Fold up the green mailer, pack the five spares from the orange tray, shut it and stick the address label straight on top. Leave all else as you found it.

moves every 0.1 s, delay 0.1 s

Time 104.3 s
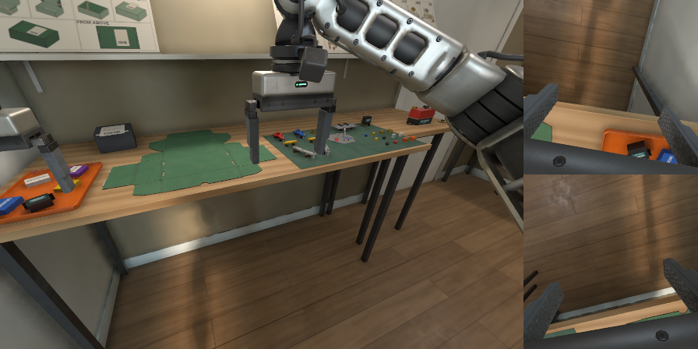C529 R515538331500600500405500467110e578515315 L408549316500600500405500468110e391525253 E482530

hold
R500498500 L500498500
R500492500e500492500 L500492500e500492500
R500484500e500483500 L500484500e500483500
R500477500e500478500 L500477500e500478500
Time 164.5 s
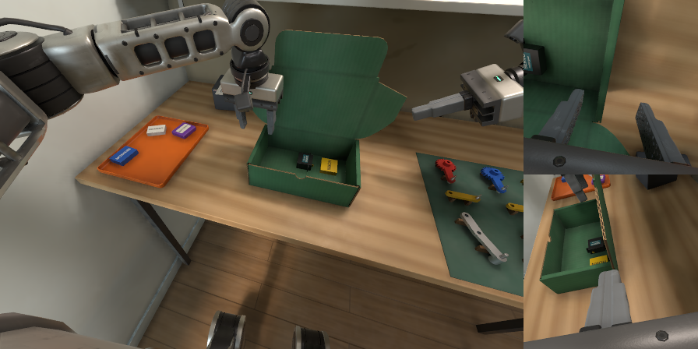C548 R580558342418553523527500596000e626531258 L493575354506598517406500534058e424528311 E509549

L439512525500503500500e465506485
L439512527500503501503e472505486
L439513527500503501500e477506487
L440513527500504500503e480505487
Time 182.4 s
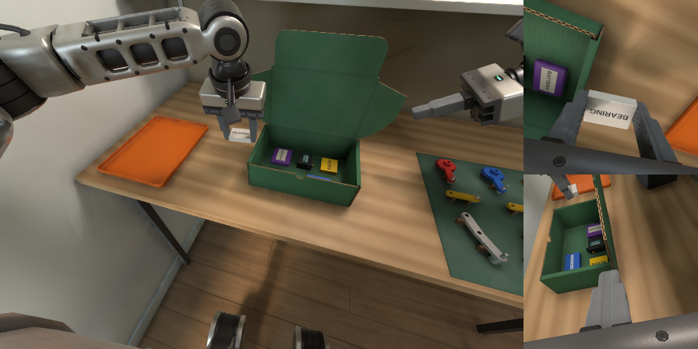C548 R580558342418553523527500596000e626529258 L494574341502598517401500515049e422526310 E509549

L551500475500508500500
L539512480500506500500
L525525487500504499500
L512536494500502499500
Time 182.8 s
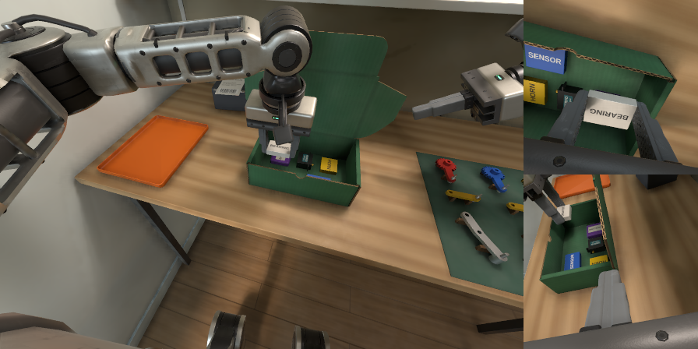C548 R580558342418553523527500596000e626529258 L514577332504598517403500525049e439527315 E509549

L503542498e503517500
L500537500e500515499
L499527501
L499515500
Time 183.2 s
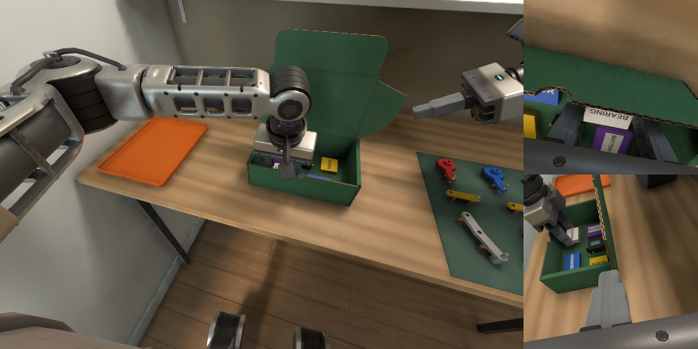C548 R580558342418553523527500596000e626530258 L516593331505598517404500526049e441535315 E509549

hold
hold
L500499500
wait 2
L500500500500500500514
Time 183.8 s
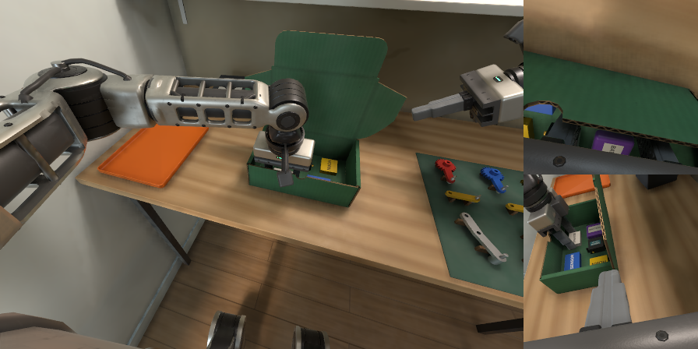C548 R580558342418553523527500596000e626530258 L515596331505598517404500526049e441537314 E509549

L500500500500500500507
hold
hold
L500487500
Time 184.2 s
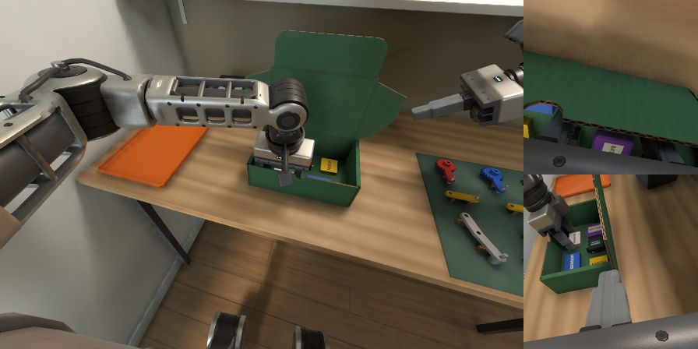C548 R580558342418553523527500596000e626530258 L516596331505598517404500526056e441537314 E509549

L500464500
L498450501499499499500
L495451503496496498500
L489462506492490496491
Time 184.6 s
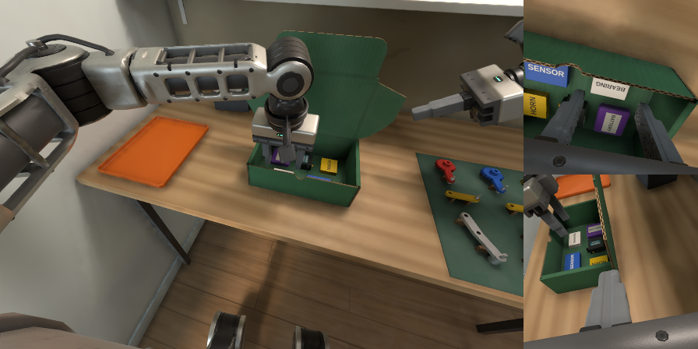C548 R580558342418553523527500596000e626530258 L515580331506599516403502525056e441531315 E509549

Re501500500 L481476510486484493500e479494497
L474485514482479490483
L472489517480476489500
L472492517479475489475
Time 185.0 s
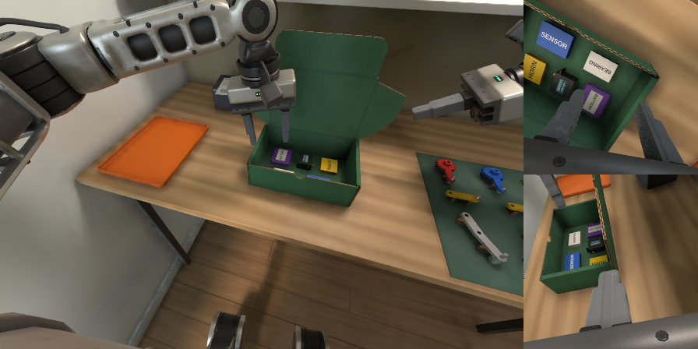C548 R580558342418553523527500596000e626529258 L504569337518598494402518491039e429529313 E509549

L472491517479475488500
L472490517479475488493
L472490518479475489500
L474490520479475489492
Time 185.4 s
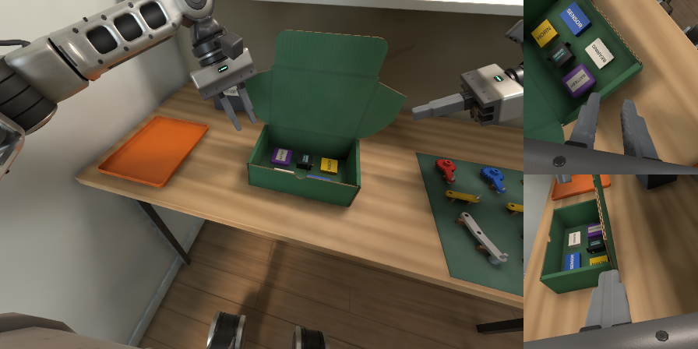C548 R580558342418553523527500596000e626530258 L492564345542587475418525449024e419533309 E509549

L477490522479475488500
L484491525480475488493
L493492530480476489500
L501493535479476489492
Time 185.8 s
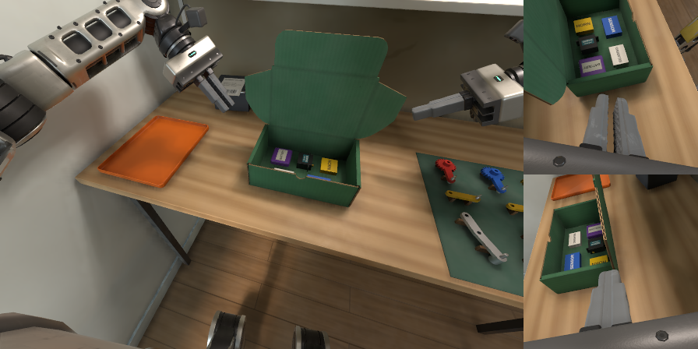C548 R580558342418553523527500596000e626529258 L485560356567568471448516416008e418536308 E509549

L508494538479475489500
L508495530484480491500
L505498514
L502499503499498499500
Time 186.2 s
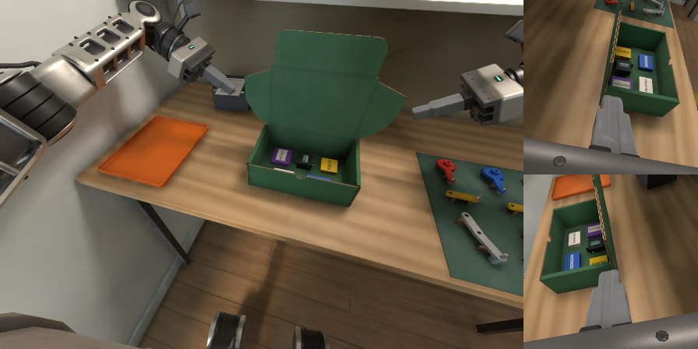C548 R580558342418553523527500596000e626529258 L487558368582553477473500404000e425538311 E509549

hold
hold
R493500503 L510501499e502498501
R487500506 L520500497e504498502
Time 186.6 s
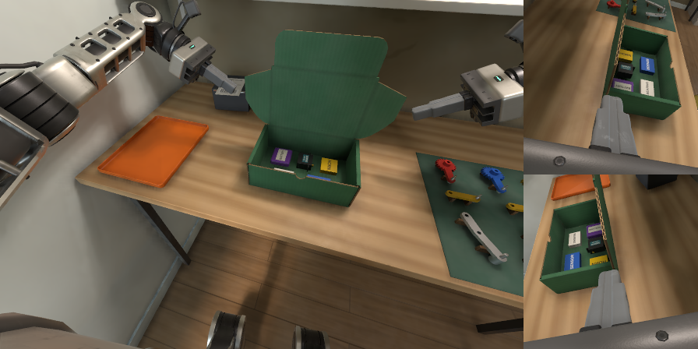C548 R579558343418553523527500596000e626529258 L488558368582553477474500404000e425538311 E509549

R487500505 L518499497
R492500502 L510500497
R494500496 L503500493
R492500490 L502501487
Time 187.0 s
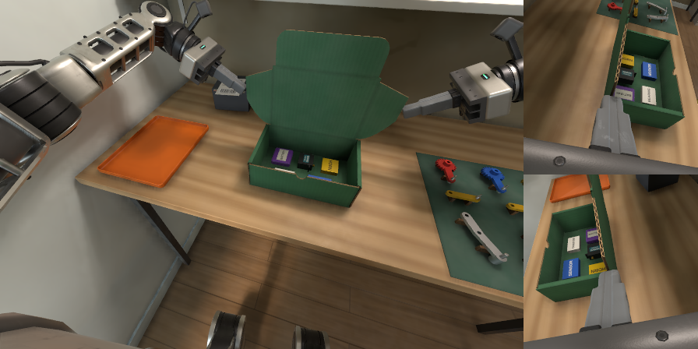C548 R575558343419553523527500596000e626529259 L493558366582553478474500403000e425538310 E509549

R488500485 L503501482
R485500484 L505501479
R481500485 L509501477
R479500487 L512501478
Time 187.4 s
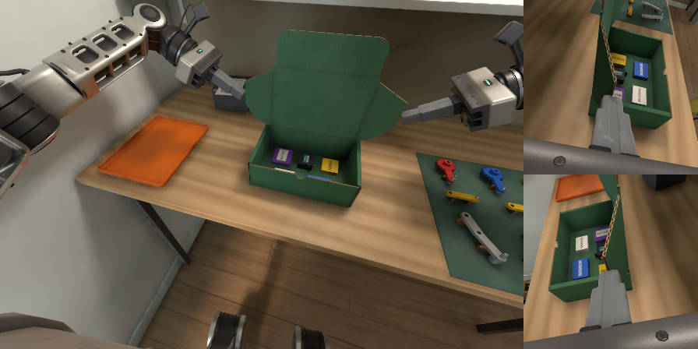C548 R571558338419553523527500596000e628529255 L493558360582553478474500403000e418540308 E509549

R478501491 L514502480
R477501494 L517502483
R478501498 L518502487
R483501501 L515502492
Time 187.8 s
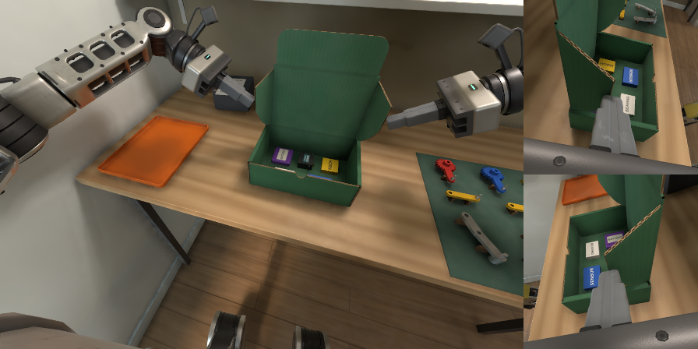C548 R561558334418553523527500596000e629529253 L500558351582553478474500404000e414542305 E509549

R501501501 L500502501
R519501500 L484501510
R529500502 L477500518e500494501
R529501508500500500540 L479500523500500500540
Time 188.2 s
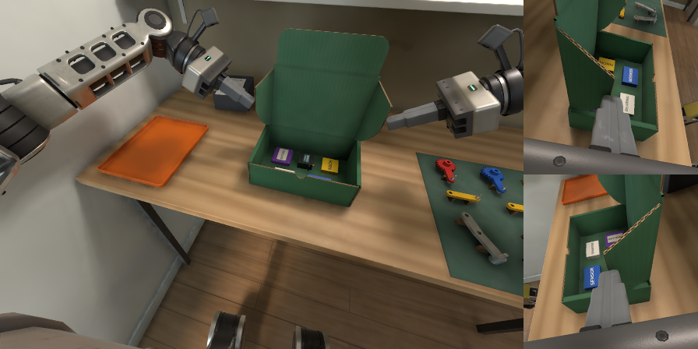C548 R567558334418553523527500596000e629530252 L496558354582553477474500404000e415541305 E509549

R523504519500500500540 L490504529500500500540
R516508530500500500540 L502508534500500500540
R512509532500500500522 L508509533500500500522
R506506519 L505506519
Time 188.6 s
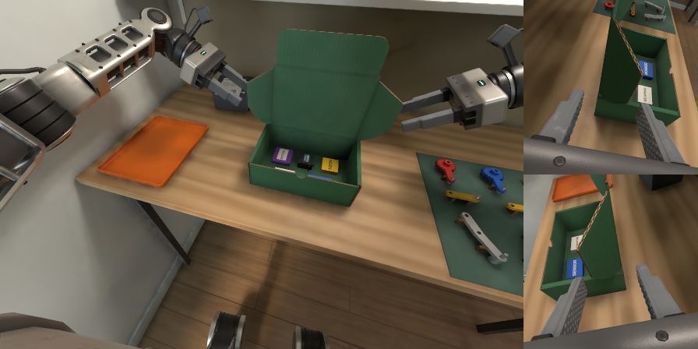C548 R575561345418553522526500596062e625532261 L494561368582552477473500404062e428539311 E509549

hold
hold
hold
L501500501
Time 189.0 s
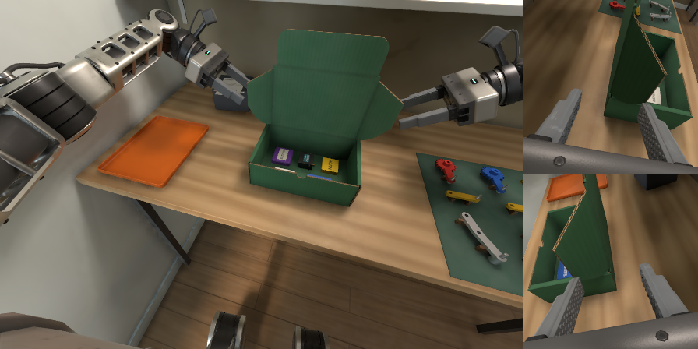C548 R575561347418553523527500596062e624532262 L494561369582553477473500404062e430538312 E509549

hold
R501500500
R502500501
hold
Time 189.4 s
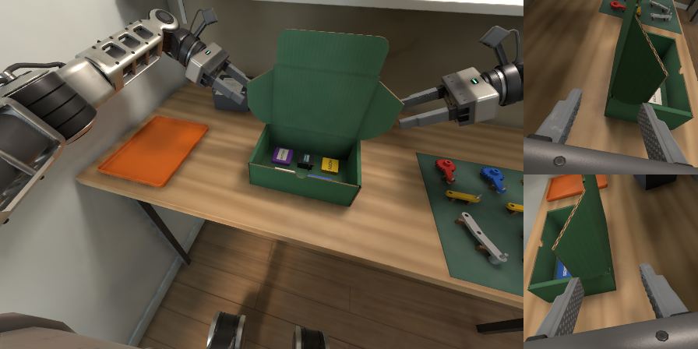C548 R575561347418553523527500596062e624532262 L495561369582553477474500404062e431538312 E509549

hold
R497500502 L502500499
R485500512 L514500497
R474500521500501500500 L527500494500501500500
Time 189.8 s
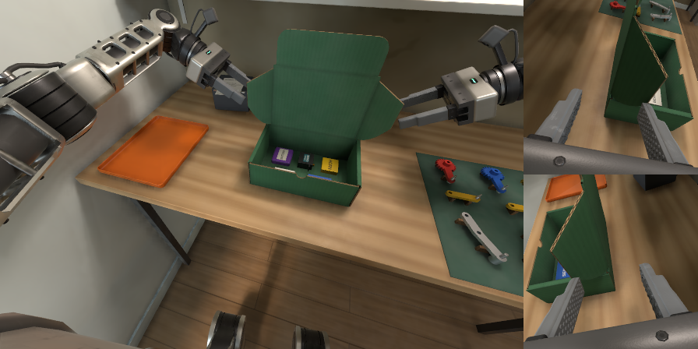C548 R574561348418553523527500596062e624532263 L496561369582553478474500404062e430538312 E509549

R477500517 L528501487
R487499508e495496507 L524501482
R493499503 L523500484e494503498
L525499489
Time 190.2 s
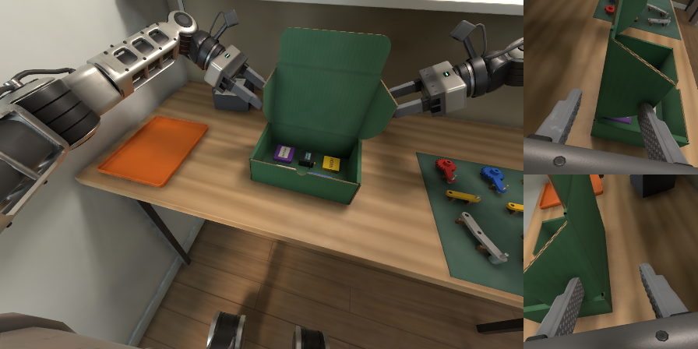C548 R566561354418553523527500596062e619531269 L507561363582553477473500404062e431540312 E509549

L525499492
L522500494
L513500498
L505500500
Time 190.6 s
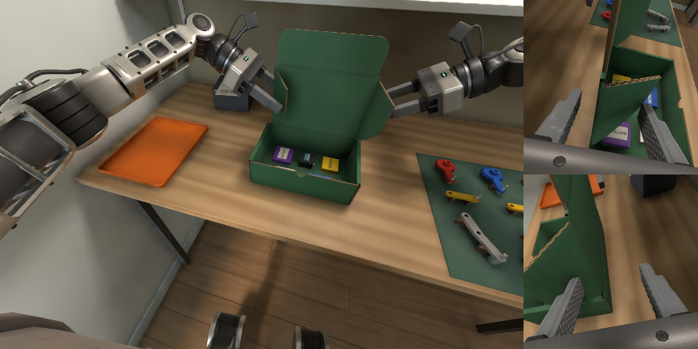C548 R566561354418553523527500596062e619531269 L517561360582553476472500404062e434541313 E509549

hold
L500500501500500500469
hold
L500500500
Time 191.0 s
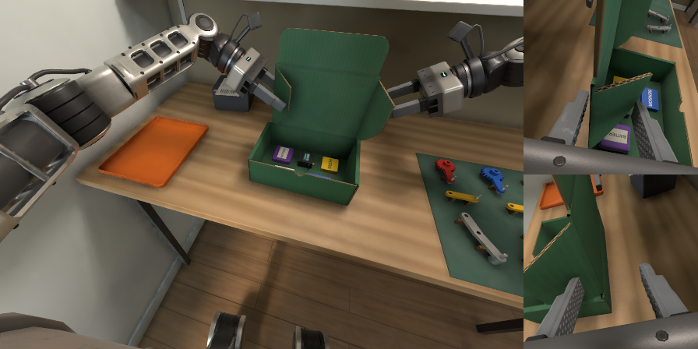C548 R566561354418553523527500596062e619531269 L517561360582553476472500404032e434541313 E509549

L500500499500500500497
hold
L500500500
L500500500500499500490
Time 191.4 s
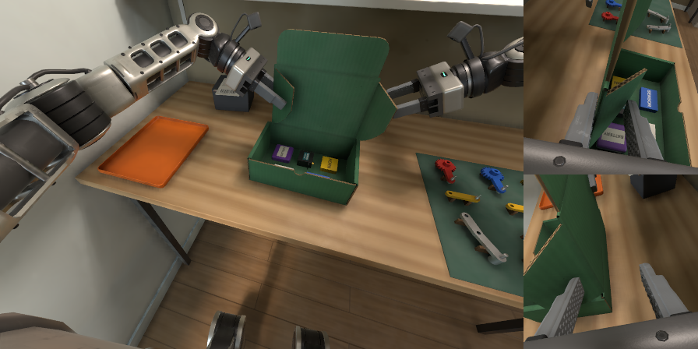C548 R566561354418553523527500596062e619531269 L517561360582553476472500404030e434541313 E509549

L500500500500499500490
L500500500500500500490
L500500500500500500490
L500500500500500500494
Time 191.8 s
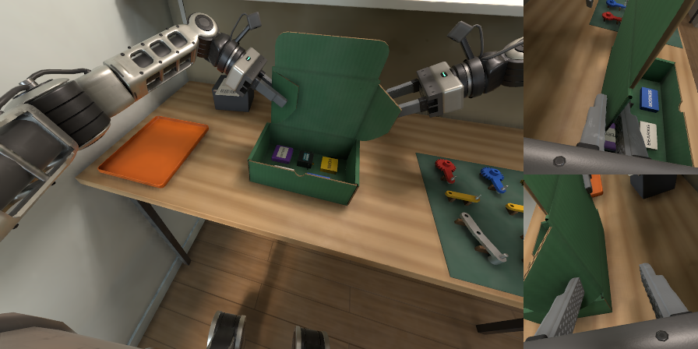C548 R566561354418553523527500596062e619531269 L517561360582553476472500404011e434541313 E509549

L500500500500500500494
hold
hold
hold
R504500491506500498500 L500501497506499498500
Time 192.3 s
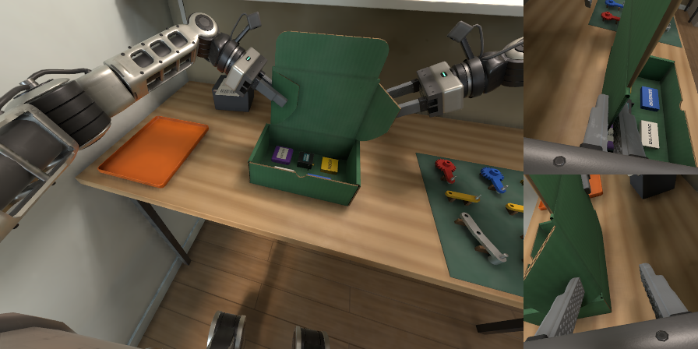C548 R566561354418553524528500596062e619531269 L517561360581553476472500404008e434541313 E509549

R508500483512500496500 L499502493512499497500
R510499479514500496500 L497502491514499496500
R508500481514500496500 L497503491514499496500
R501501484515500495500 L497503491515499496500
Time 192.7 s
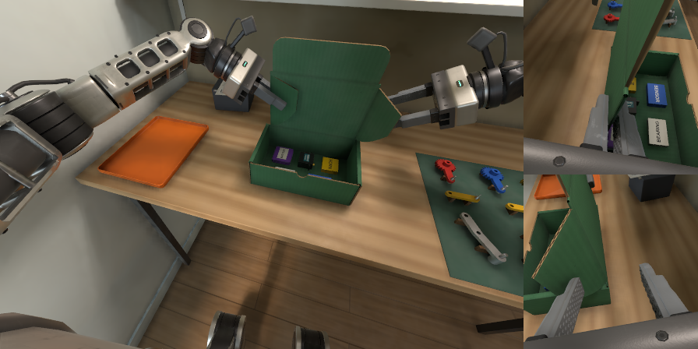C548 R569561347421552533528482594062e625531260 L516562357584552485473518405007e427544310 E509549

R492502487514499496500 L498504492514500496500
R482503490508499498500 L499503495508500497500
R475504494 L500502498503500499500
R471503499500500500500
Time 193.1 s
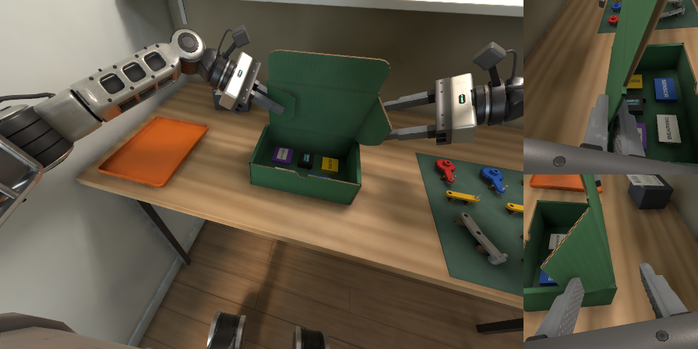C548 R564562342423550541526466590062e629533251 L515562355587550494474534410007e419547306 E509549

R472501505
R475500508
R478500508
R487500505
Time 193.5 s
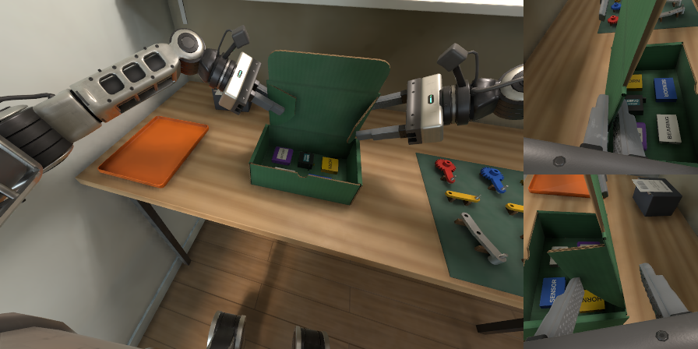C548 R553563344424550541526466590062e627533256 L515562354587550494474535410007e419547306 E509549

R495500502
hold
R500499501500500500469
hold
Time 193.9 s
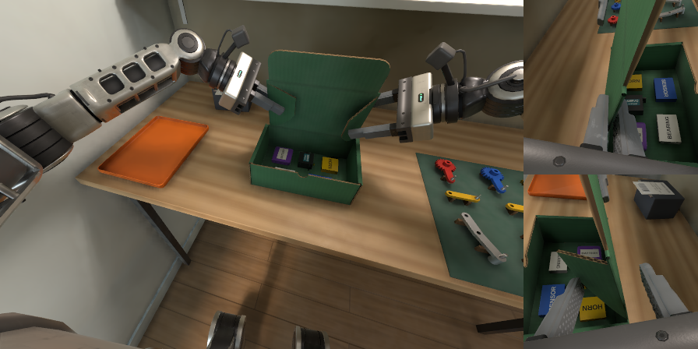C548 R551563344423550540525466591058e626532258 L515562355587550494474534410007e419547306 E509549

R500500500
hold
hold
R500500501500500500468
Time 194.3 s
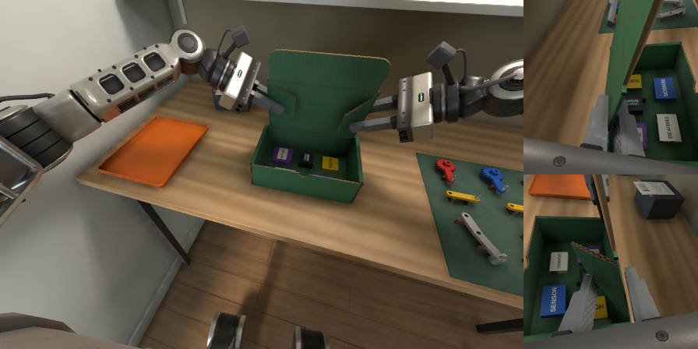C548 R551563344423550540525466591032e626532258 L515562355587550494474535410007e419547306 E509549

hold
R499503499
R499503499500501501500
hold
